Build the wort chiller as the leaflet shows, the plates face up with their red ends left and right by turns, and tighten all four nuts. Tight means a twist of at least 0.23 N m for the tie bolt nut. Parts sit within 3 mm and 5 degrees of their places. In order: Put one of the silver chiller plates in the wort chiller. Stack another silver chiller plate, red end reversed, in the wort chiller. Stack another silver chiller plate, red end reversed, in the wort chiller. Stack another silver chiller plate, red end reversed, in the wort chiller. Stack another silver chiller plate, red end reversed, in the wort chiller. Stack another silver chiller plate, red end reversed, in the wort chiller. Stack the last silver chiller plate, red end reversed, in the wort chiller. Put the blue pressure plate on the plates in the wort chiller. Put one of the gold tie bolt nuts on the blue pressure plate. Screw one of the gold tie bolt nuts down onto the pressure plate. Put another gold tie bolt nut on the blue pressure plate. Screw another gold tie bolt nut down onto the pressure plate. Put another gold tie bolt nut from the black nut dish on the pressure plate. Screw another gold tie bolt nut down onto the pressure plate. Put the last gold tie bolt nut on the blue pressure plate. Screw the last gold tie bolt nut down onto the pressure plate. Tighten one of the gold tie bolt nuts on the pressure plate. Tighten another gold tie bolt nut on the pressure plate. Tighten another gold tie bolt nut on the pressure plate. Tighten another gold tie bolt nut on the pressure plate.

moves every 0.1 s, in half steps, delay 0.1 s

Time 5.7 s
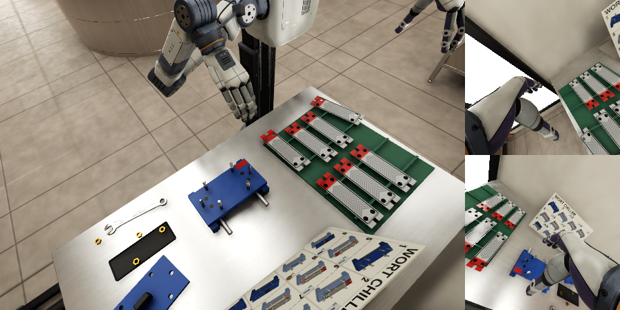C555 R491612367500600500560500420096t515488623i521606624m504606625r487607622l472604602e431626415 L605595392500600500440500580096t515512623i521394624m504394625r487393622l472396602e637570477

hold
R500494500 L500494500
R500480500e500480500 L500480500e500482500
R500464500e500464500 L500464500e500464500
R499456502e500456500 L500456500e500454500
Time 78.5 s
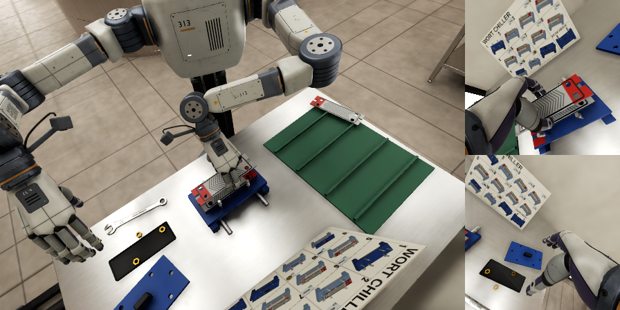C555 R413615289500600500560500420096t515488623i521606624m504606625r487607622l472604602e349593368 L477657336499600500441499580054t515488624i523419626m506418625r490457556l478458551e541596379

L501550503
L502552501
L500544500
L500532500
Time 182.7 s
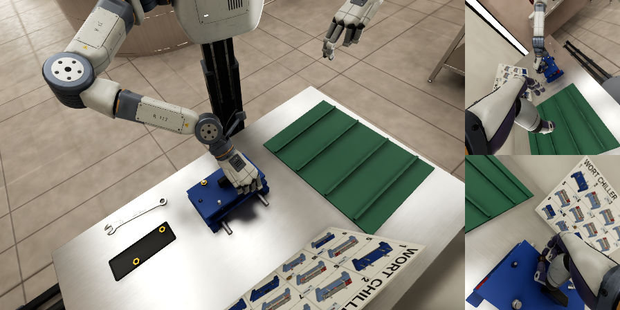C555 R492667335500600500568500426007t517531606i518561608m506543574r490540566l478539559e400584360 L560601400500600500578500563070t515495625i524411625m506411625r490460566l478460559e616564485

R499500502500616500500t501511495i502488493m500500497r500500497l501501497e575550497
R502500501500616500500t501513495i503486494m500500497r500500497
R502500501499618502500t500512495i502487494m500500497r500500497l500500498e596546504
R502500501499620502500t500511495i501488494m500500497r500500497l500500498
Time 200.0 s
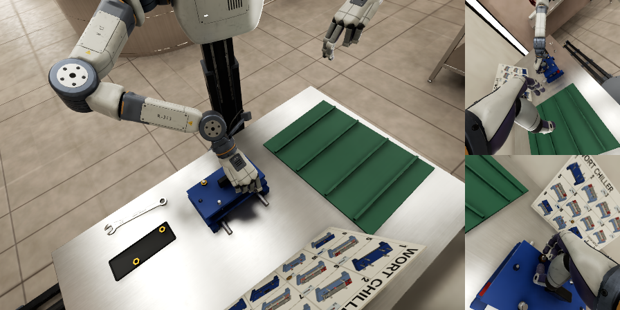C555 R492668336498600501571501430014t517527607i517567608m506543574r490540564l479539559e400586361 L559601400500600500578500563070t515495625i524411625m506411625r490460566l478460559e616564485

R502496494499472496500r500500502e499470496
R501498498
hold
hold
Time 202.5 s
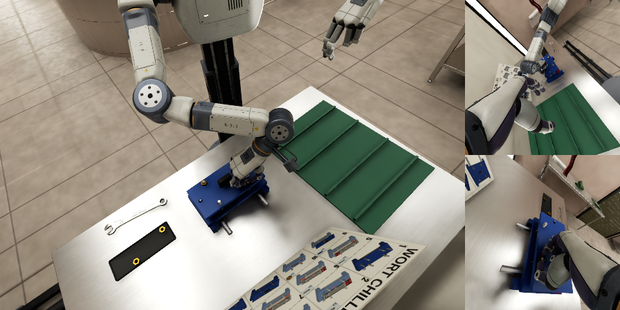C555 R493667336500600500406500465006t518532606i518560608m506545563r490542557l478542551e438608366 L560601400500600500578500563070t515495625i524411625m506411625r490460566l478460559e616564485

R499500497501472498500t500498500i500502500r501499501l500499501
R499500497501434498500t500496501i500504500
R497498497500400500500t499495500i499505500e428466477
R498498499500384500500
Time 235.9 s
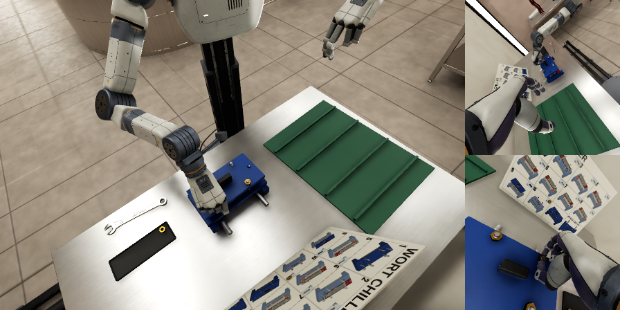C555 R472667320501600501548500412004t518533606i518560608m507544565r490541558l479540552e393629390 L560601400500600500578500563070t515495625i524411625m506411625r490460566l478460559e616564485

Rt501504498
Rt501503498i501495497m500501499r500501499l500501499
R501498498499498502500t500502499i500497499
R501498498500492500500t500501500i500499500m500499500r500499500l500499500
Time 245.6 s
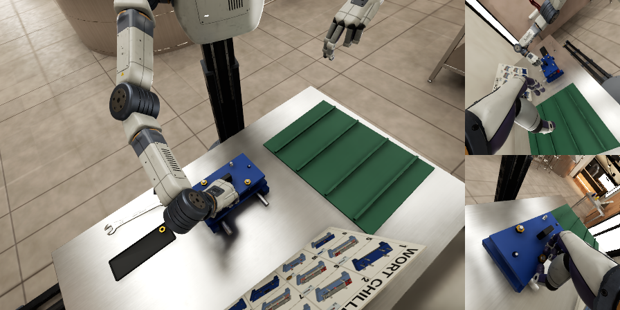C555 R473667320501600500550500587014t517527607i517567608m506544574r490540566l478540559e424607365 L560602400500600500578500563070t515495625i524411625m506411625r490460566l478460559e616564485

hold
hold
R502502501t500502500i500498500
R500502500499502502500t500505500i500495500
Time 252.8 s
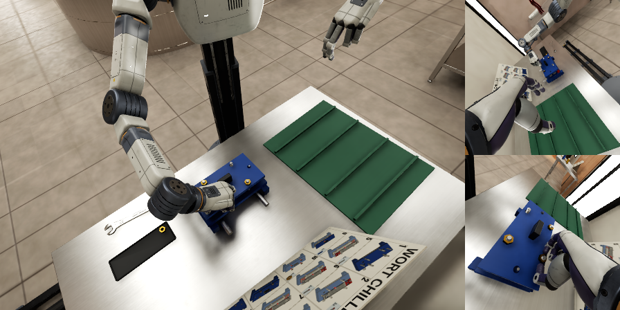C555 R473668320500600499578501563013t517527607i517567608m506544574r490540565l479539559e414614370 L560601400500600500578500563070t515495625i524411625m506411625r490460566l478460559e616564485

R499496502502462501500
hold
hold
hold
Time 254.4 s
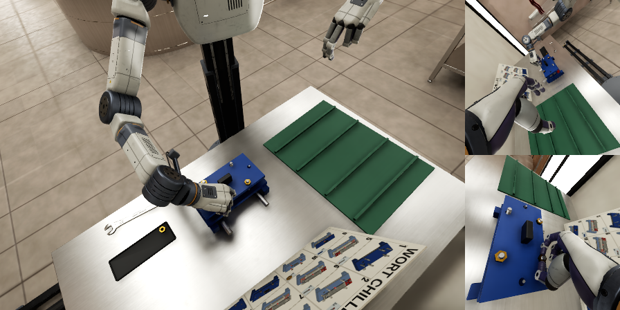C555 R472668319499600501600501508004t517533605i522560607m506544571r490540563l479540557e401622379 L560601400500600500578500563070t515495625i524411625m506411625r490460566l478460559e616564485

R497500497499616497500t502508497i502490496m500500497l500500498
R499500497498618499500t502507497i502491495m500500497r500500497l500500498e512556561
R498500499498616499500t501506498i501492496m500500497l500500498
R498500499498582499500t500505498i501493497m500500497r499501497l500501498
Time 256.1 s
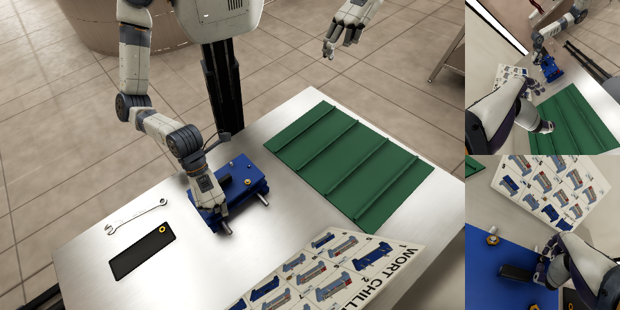C555 R472667319500600500544500410014t518527607i518566608m506545564r490542557l478541552e401638396 L560601400500600500578500563070t515495625i524411625m506411625r490460566l478460559e616564485

Rt499500499i500501500m500499507l501499505
Ri500499500m500500505r500500503
R502500501t500501500r500500502l500499504
R502490501i500499500m500500502r500500502l500500502
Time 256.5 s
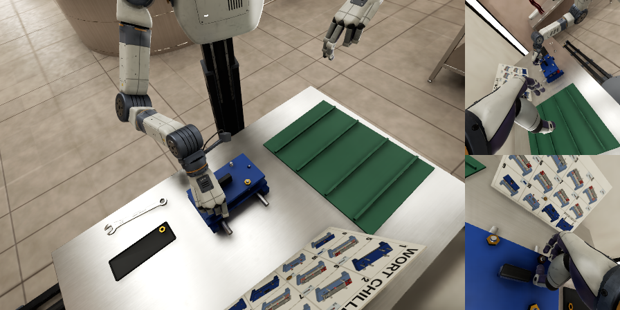C555 R472667320500600500544500410016t517525606i517569607m506543573r490540563l479539557e401638396 L560601400500600500578500563070t515495625i524411625m506411625r490460566l478460559e616564485

R500464500m500500501r500500502l500500502
R483446494500488500500r500500502
R445448487500460500500
R407462476502434501500
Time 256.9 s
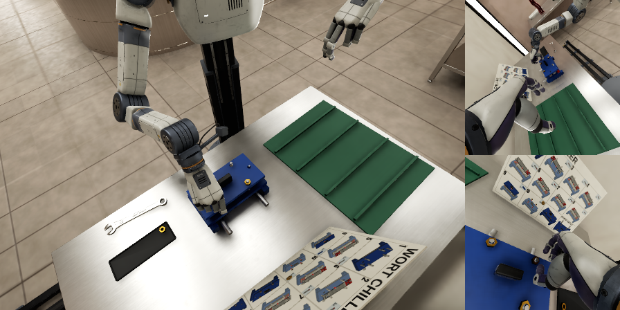C555 R470660319500600500550500413015t517526607i517568607m506543574r490540565l479539560e400636394 L560602400500600500578500563070t515495625i524411625m506411625r490460566l478460559e616564485

R384482469502420501500
R376502466501414498500
R378532467501414498500
R390558471501422498500
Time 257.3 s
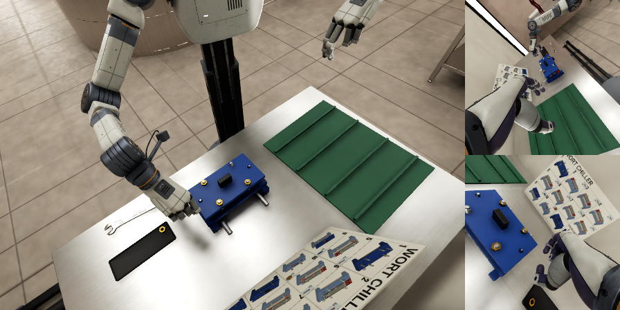C555 R446658313499600500588501453015t517526607i517568607m506543574r490540566l479539560e383623390 L559601400500600500578500563070t515495625i524411625m506411625r490460566l478460559e616564485

R407580474501432498500
R425588480499444497500
R444576486498458499500
R461552490499472502500
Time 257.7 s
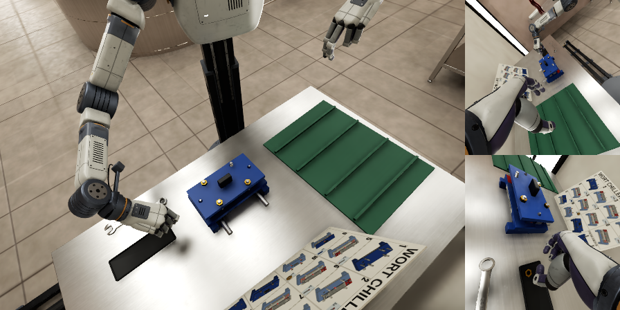C555 R429674309501600501600499496015t517526607i517568607m506543574r490540566l479539560e385619385 L560601400500600500578500563070t515495625i524411625m506411625r490460566l478460559e616564485

R480526496
R494508500499496502500
hold
hold
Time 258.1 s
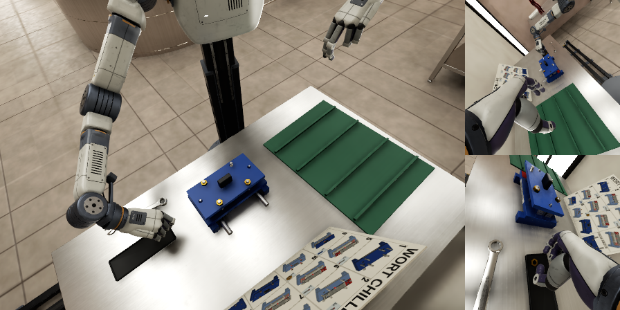C555 R425679308500600500600500505015t517526607i517568607m506543574r490540566l479539560e389618381 L560601400500600500578500563070t515495625i524411625m506411625r490460566l478460559e616564485

hold
hold
hold
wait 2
R497518501
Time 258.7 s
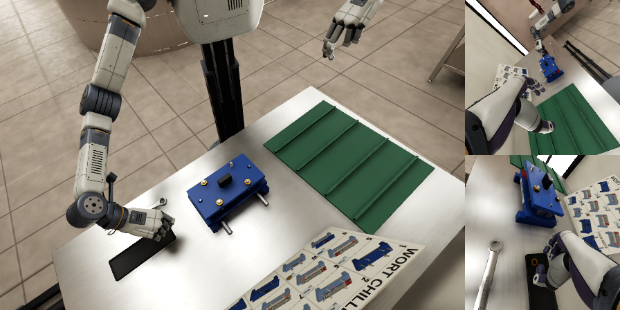C555 R425679308500600500600500505015t517526607i517568607m506543574r490540566l479539560e388618381 L560601400500600500578500563070t515495625i524411625m506411625r490460566l478460559e616564485

R497536501
R497546501
R500540500
R500528500
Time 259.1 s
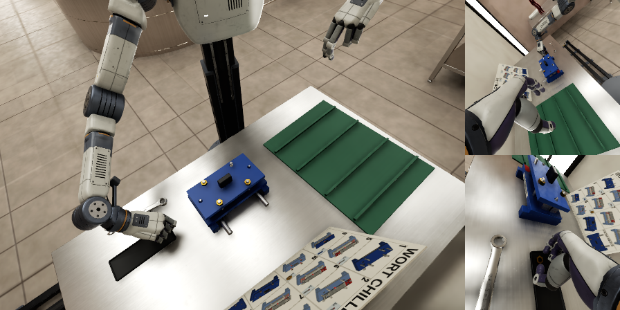C555 R424685308500600500600500505015t517526607i517568607m506543574r490540566l479539560e391619381 L560601400500600500578500563070t515495625i524411625m506411625r490460566l478460559e616564485

R500518500
hold
hold
hold
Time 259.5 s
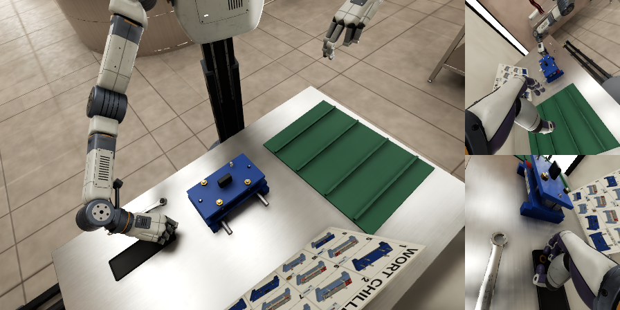C555 R425688308500600500600500505015t517526606i517568607m506543574r490540566l479539560e393620380 L560601400500600500578500563070t515495625i524411625m506411625r490460566l478460559e616564485

Rt500505500i500496501
hold
hold
R497508501i500496501
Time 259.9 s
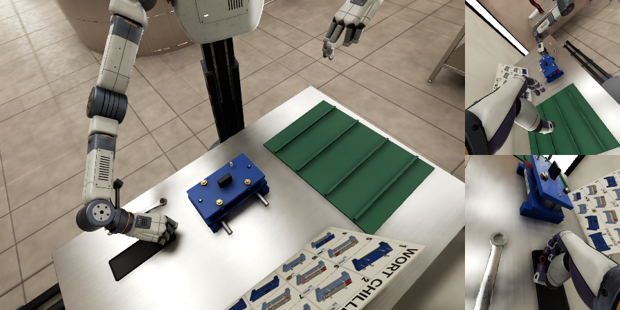C555 R425688308500600500600500505010t517530606i518565607m506543574r490540566l479539560e393620380 L560601400500600500578500563070t515495625i524411625m506411625r490460566l478460559e616564485

Rt500501500i500496501
Rt500502500i500496501
Rt500503500i500496501
Rt500499500i500499500
Rt501502498i501498498m500500498r500500498l500500498
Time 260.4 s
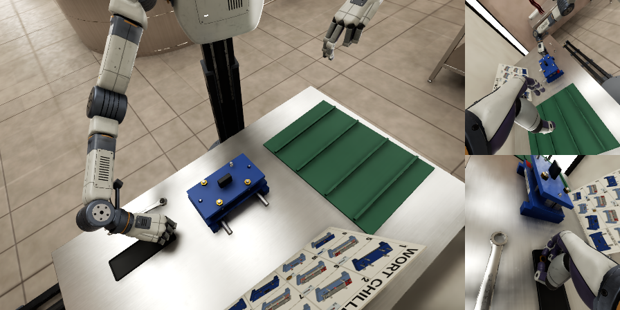C555 R425688308500600500600500505006t517532607i518560608m506543574r490540566l479539560e393620380 L560601400500600500578500563070t515495625i524411625m506411625r490460566l478460559e616564485

Rm500500497r500500497l501500497
R499500502t501504498i501497499m500500497r500500497
R499490502t500503499m500500497r500500497l501501497
R499476502i500496499m500500497r500500497
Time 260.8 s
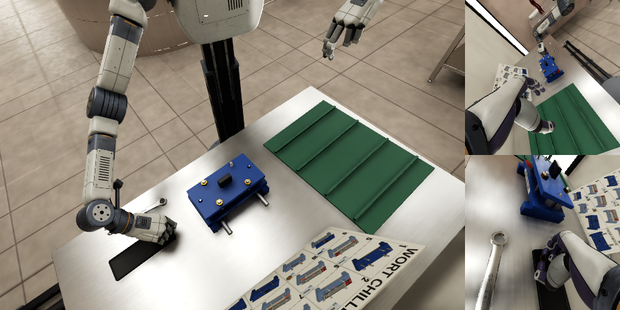C555 R424688308500600500600500505005t518532606i519561607m506543571r490540563l479539557e393620381 L560601400500600500578500563070t515495625i524411625m506411625r490460566l478460559e616564485

R500460500m500500497r500500497l500500498
R508440507500496500500t500501499i500497499m500500497r500501498l500500498
R524416518500488500500m500501499
R540400532500478500500l500501500
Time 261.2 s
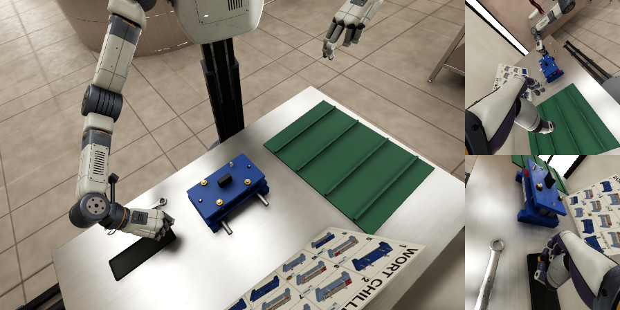C555 R426678309500600500600500507005t518532606i518561608m507543567r490541559l479540554e389619382 L560601400500600500578500563070t515495625i524411625m506411625r490460566l478460559e616564485

R555394543500470500500t500501500r499500501l500500501
R570410556502462501500e492484493
R587440568503454499500
R599468578503448499500t500502499r500501499l500500499
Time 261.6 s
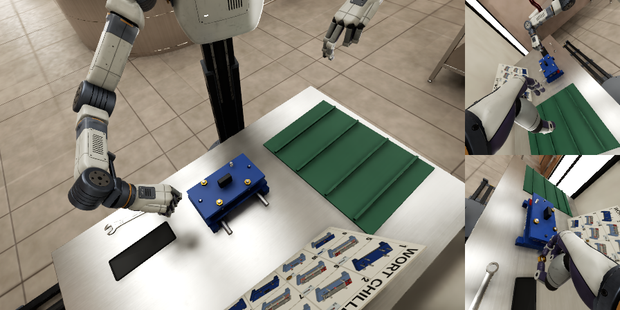C555 R438659319499600499596501529006t518532607i518561608m507544567r490541560l478540555e385616382 L560601400500600500578500563070t515495625i524411625m506411625r490460566l478460559e616564485

R604488580503446499500t500503498i501495498m500500499
R606496583502446501500t500504498m500500498r500501498l500501498
R606500583502446501500
R606500583501446498500t500503499i501496498
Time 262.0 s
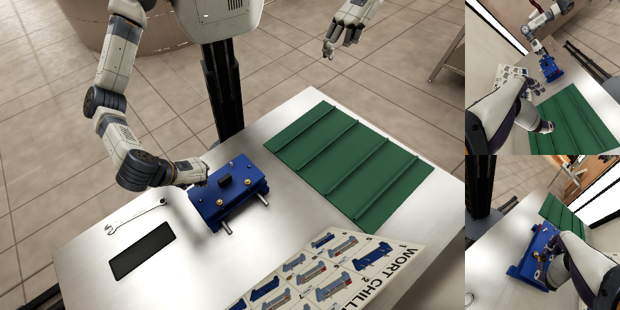C555 R459657335499600500578501562005t518532606i518560608m507544566r490542559l478541553e392619380 L560601400500600500578500563070t515495625i524411625m506411625r490460566l478460559e616564485

R602500579501446498500t499502500i500497499m500500501l501500500e566506479
R585502570500454500500r500500501l501499501e554494477
R562508549502468501500t500502499m500500502e542494482
R535512528503482499500r500500502l500500501
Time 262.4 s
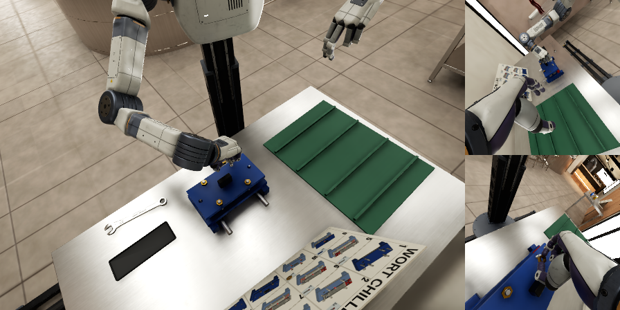C555 R478657350499600499553501585006t517532607i518560608m507544566r490542559l479540553e404620376 L560601400500600500578500563070t515495625i524411625m506411625r490460566l478460559e616564485

R515508513501492498500
hold
Rl501500501
Rm500500501
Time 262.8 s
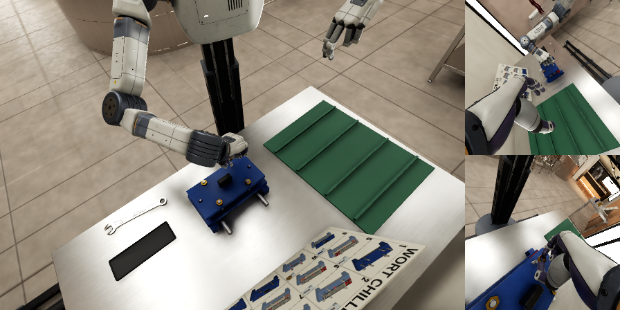C555 R481658353500600500548500588006t517532607i518560608m507544567r490542560l478541554e408620375 L560601400500600500578500563070t515495625i524411625m506411625r490460566l478460559e616565485

R501502498
R501510498
R498520499
R498526499500502500500
R498526499
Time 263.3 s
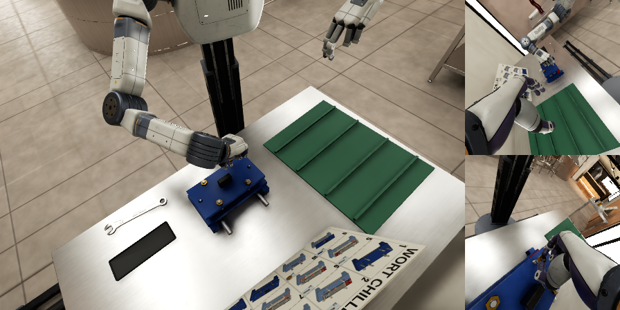C555 R481660352500600500548500588006t517532607i518560608m507544568r490542561l479540555e408621376 L560601400500600500578500563070t515495625i524411625m506411625r490460566l478460559e616565485

R500520500
R500512500
R500506500
hold
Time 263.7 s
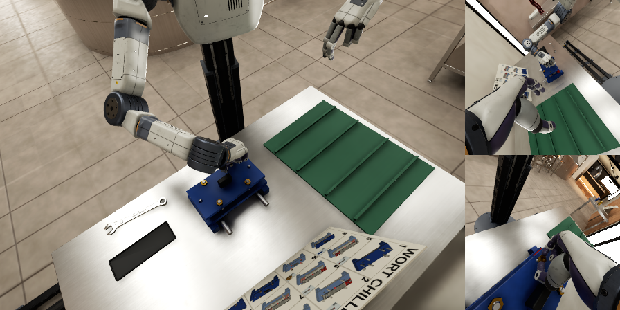C555 R481664352500600500548500588006t517532607i518560608m507544568r490542561l479540555e408622376 L560601400500600500578500563070t515495625i524411625m506411625r490460566l478460559e616565485

hold
R502502501
R504504501i501496498
R504506501t500503499m500500499r500500499l500500499
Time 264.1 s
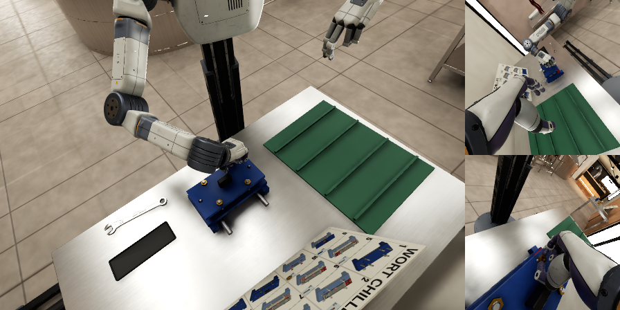C555 R481664352500600500548500587006t517532606i518560608m507544568r490542561l479540555e408622377 L560601400500600500578500563070t515495625i524411625m506411625r490460566l478460559e616565485

R502506501i501495498m500500498r500500498
R500504500t500502499i501496498
Rm499500500r500499500
Rm500500501
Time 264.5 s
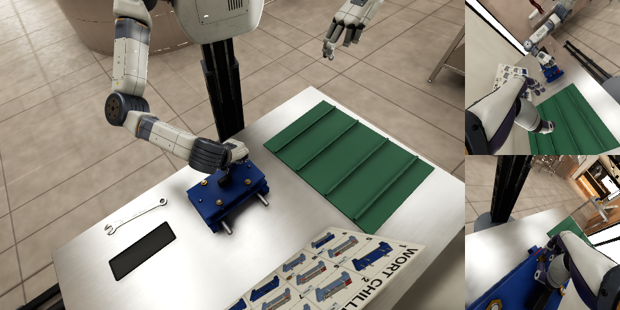C555 R481665353500600500548500587006t517532607i519560608m507544566r490542559l479540554e408623377 L560601400500600500578500563070t515495625i524411625m506411625r490460566l478460559e616565485

Ri500497498r500500501l500500501
hold
hold
R498504499
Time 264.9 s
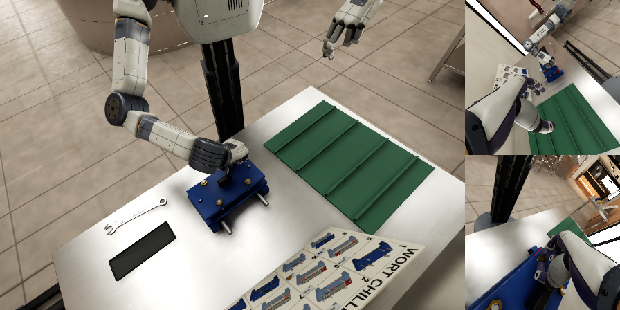C555 R481665353500600500548500587006t517532607i518560608m507544567r490541560l478540555e408623377 L560601400500600500578500563070t515495625i524411625m506411625r490460566l478460559e616565485

R498506499
R498508499
R499506497500504500500
R499502497500508500500
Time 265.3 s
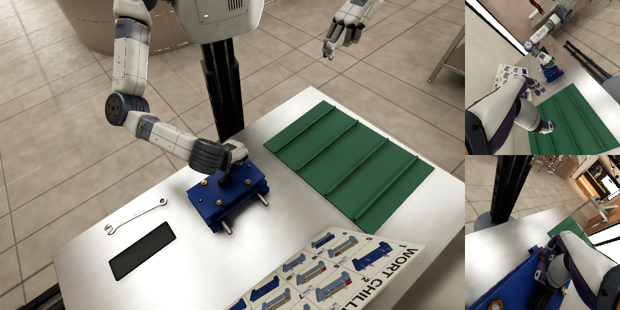C555 R481666353500600500549500587006t517532606i518561607m507544567r490542560l478540555e408623377 L560601400500600500578500563070t515495625i524411625m506411625r490460566l478460559e616565485

R499502497500534500500
R497502497500574500500
R497502497500604500500i501495498
R495500496500618500500r500500499l501500499
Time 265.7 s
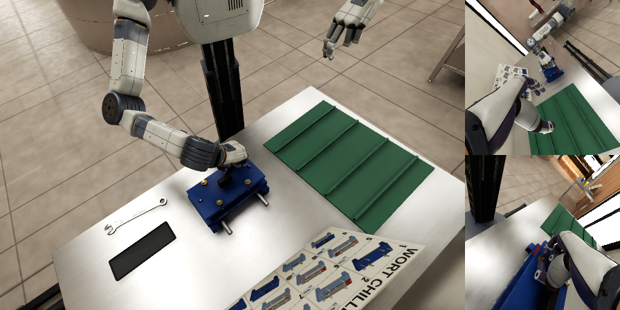C555 R481667352499600500575501566006t517532606i518561607m507544567r490542560l478540555e403625380 L560601400500600500578500563070t515495625i524411625m506411625r490460566l478460559e616565485

R495500496500618500500t500503499m500500499
R496502499501618498500i501494498m500500498r500501498l500500498
R496502499499618497500e469538576
R496500499498620499500r500501498l500501499
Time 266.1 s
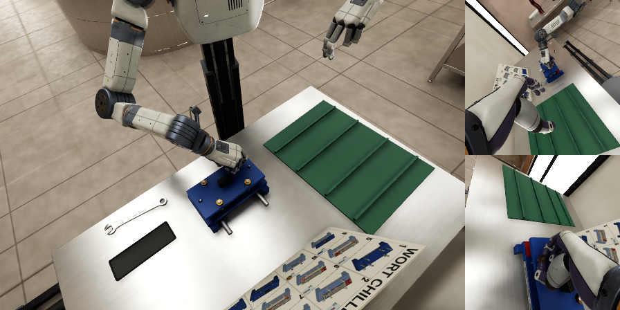C555 R481667352499600501599501489006t517532606i518561607m507544566r490542559l478540553e390631393 L560601400500600500578500563070t515495625i524411625m506411625r490460566l478460559e616565485

R496500499498618499500e531560579
R496500499498618499500
R496500499500596500500
R498500499500552500500
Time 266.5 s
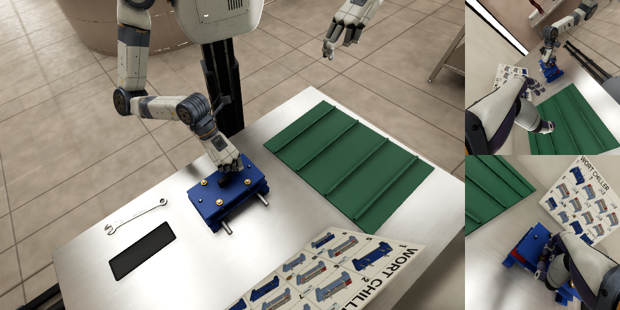C555 R480666352500600500561500421006t518532606i518560608m507544565r490543557l478541552e395642409 L560601400500600500578500563070t515495625i524411625m506411625r490460566l478460559e616565485

hold
Rt500502499i501496498
Rm500500501r500499501l501499501
Rt500501500i500498499l500499501
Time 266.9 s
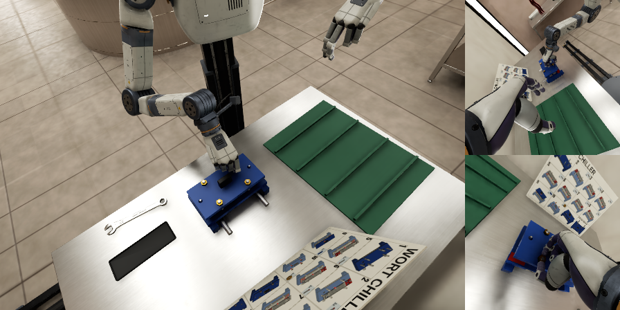C555 R480666352500600500550500413006t518532607i519560608m507544565r490543557l478541552e400645413 L560601400500600500578500563070t515495625i524411625m506411625r490460566l478460559e616564485

R500500500500496500500i500499500l500500501
R500500500500482500500t500499500i500501500m500500499r500501499l500501499
R501500498500444500500t500497500i500503500m500500499l500501499
R503502499500406500500t499495500i499505500
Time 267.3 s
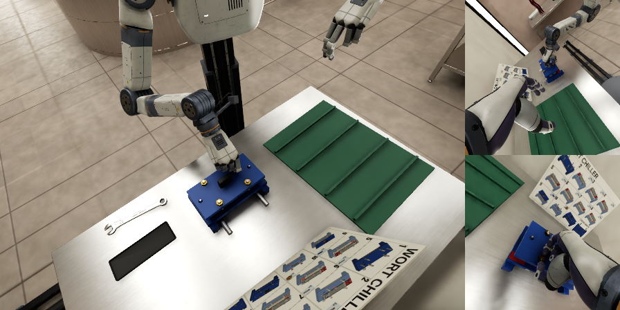C555 R480666352500600500558500418007t518531607i519561608m507544566r490542558l478541553e399644412 L560601400500600500578500563070t515495625i524411625m506411625r490460566l478460559e616564485

R501500498500388500500
R501500498501382498500t500498500m500500502r500499502l500500501e468438422
R503498499503382499500i500501500m500499505r500498503l501498503
R504498501503382499500m500500506r500499503l500499503
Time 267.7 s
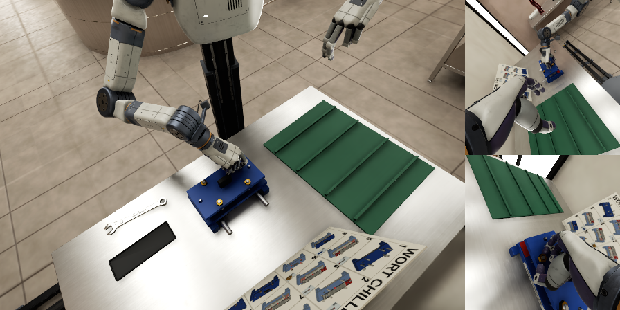C555 R480667352499600500598501482014t517527607i518566608m507544567r490542559l478541553e388633398 L559601400500600500578500563070t515495625i524411625m506411625r490460566l478460559e616564485

R504498501501380498500m500500506l501498503
R504498501501380498500r500500502l501498503
R504498501503380499500l501499503
R503498503503388499500r500500502
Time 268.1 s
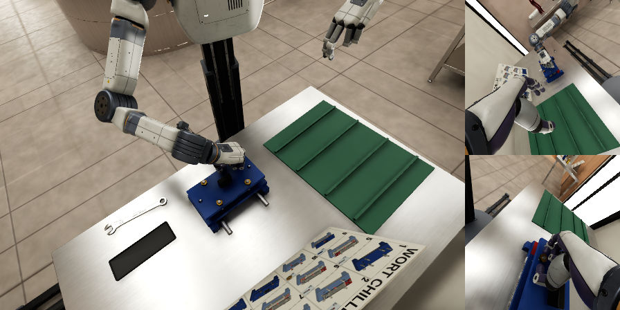C555 R480667352499600499580501560014t517527607i518566608m507544573r490541562l479538557e396625384 L560601400500600500578500563070t515495625i524411625m506411625r490460566l478460559e616564485

R503498503502426501500m500500501r500500502
R502498501502468501500l500500501
Rr500500502l500500501
R499500502500500500500
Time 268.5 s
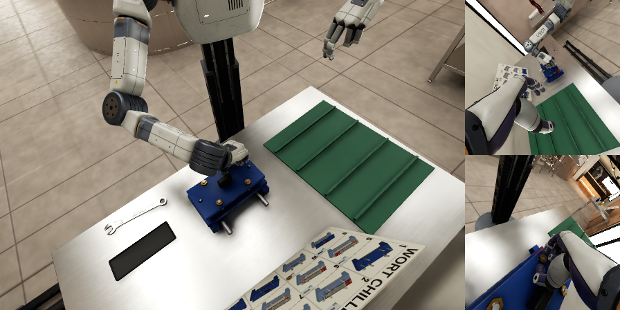C555 R481666352500600500547500588014t517527607i518566608m507544574r490541564l479539559e408621376 L560602400500600500578500563070t515495625i524411625m506411625r490460566l478460559e616564485

Rr500499501
R500500500r500499501
Rt500506500i500495500
R500500500500502500500
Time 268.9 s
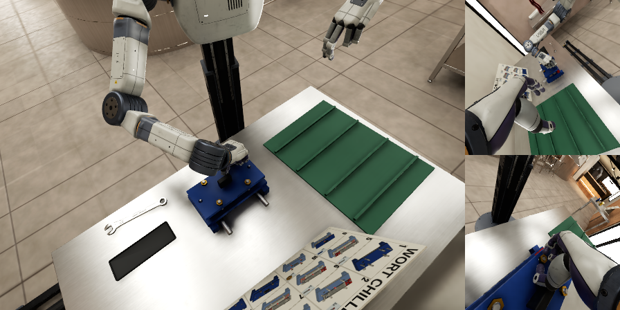C555 R481666352500600500547500588013t517527607i518566608m507544574r490540566l479539559e408621376 L560601400500600500578500563070t515495625i524411625m506411625r490460566l478460559e616564485

R500500500500504500500i500495500
R500500500500508500500t500502499i500499499
R500500500500532500500t500497499i500499499
R499502497500574500500t500503497i501493496m500500498r500500499l500501499
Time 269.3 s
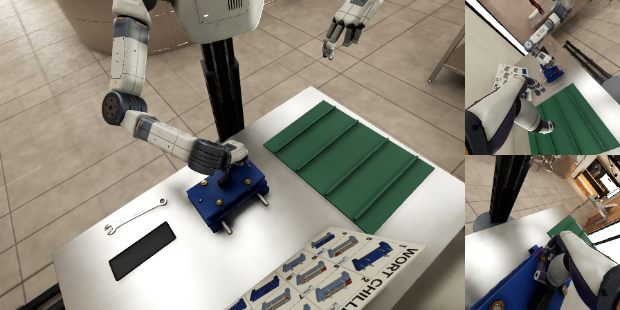C555 R481666352500600500552500586006t517532607i518562608m507544574r490540566l479539559e407621376 L560601400500600500578500563070t515495625i524411625m506411625r490460566l478460559e616564485

R497502497500606500500t501511494i502487493m500500497r500500497l501500498
R494500498500616500500t502514493i503484491m500500497l501500497e423532568
R494500498500620500500i503485492m500500497r500500497l501500497
R494500500500620500500t501512494m500500497r500500497
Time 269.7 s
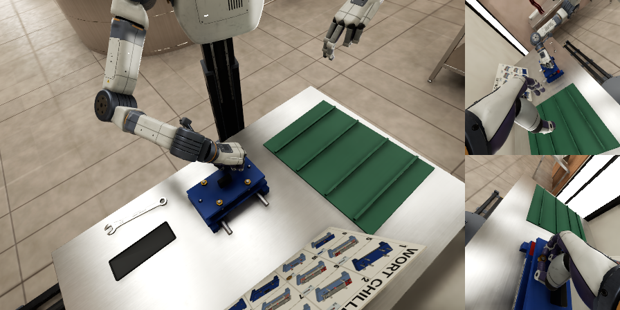C555 R481667352499600500595501530005t518532606i520561608m507544571r491540563l479539557e395626386 L560601400500600500578500563070t515495625i524411625m506411625r490460566l478460559e616564485

R495500503498618499500t501511495i499486493m500500497l500500498e464536572
R497500503498618499500t501510495i498487493m500500497r499500497l500500498
R497500501498618499500t501508496i499488494m500500497l500500498
R496500499498620499500t500507496i501489494m500500497r500501497l500501498e559568576
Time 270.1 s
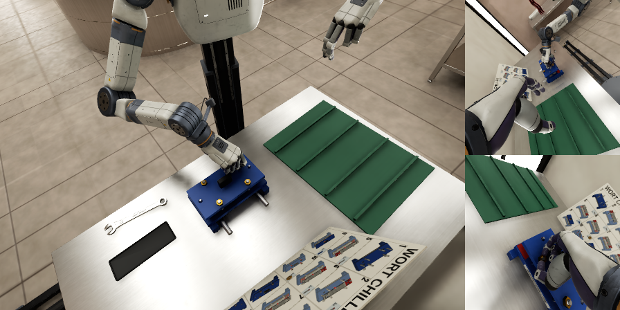C555 R480667352500600501587501450005t518533606i519561608m507544567r490540560l479539554e388634400 L560601400500600500578500563070t515495625i524411625m506411625r490460566l478460559e616564485

R496500499498596499500t500506497i500490495m500500497l500501498
R498500499500552500500t500505497i501491495r500501498
Rt500504498i502492496m500501498r499501499l500501499
hold
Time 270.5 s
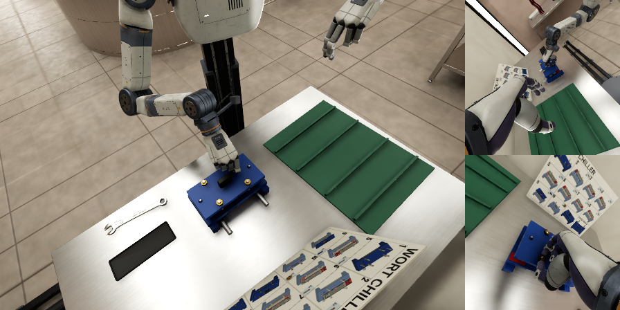C555 R480667352501600500549500413005t519533606i518560608m507544564r490541557l479540552e398644411 L560601400500600500578500563070t515495625i524411625m506411625r490460566l478460559e616565485

Ri501493496r500501499l500501499
Rt499503499i500495497
R500500500499494502500t499501499i500498499
R498500499500482500500t500499500i500501500r500499501l500499501
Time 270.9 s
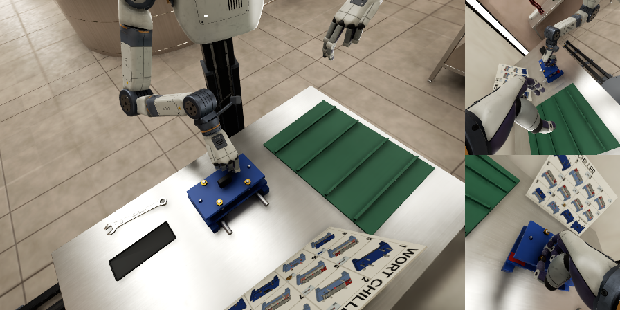C555 R480666352500600500549500413006t519532606i518560608m507545563r490542556l478541551e398644411 L560601400500600500578500563070t515495625i524411625m506411625r490460566l478460559e616564485

R501502498500446500500t500497500i500503500
R501502498500408500500t500494500i500505500
R501502498500388500500t499494501i500506500m500499505r500500503l500500502
R501500498501386498500t498498500i499504499m500499506r500499503l501499505
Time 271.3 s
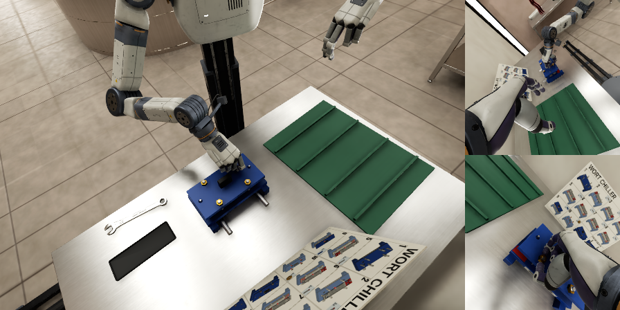C555 R480667352499600500582501443012t519528606i518565608m507545563r490541557l478540552e391638405 L560601400500600500578500563070t515495625i524411625m506411625r490460566l478460559e616565485

R503498499503384499500i500501499m500500506r500501505e498448428
R504498501503384499500m500500506r500500505l500500502
R506498502503384499500m500500505r500500504l500500502
R504500501501382498500r500499503
